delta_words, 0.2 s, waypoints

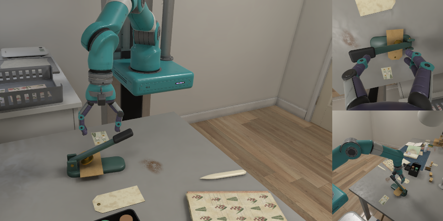R -147 378 633, 1 99 -14, -96 -3 -28, 71, tips 0 -44 122, 10 42 123, -10 42 123. Camera 506, 3 44 90, 100 -7 0

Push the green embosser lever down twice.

R right 19 down 44 away 6 tipaway 1 close 1t500501500i500500500m500500500
